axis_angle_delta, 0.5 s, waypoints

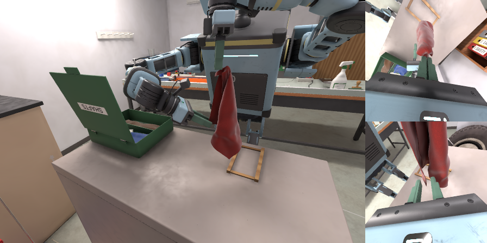R 466 -14 168, -48 70 -53, 82 57 0, 24. L 468 19 353, 9 0 -100, 91 42 8, 2. Base. Camera 943 169 420, -78 -45 -44, -48 88 -5

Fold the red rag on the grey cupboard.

right position: -0.4 0.6 -0.5; rotation: -0.52 -0.85 -0.08 0.3; gripper: 1.8
left position: 0.0 0.0 0.0; gripper: 0.0
base: 0.0 0.0 0.0
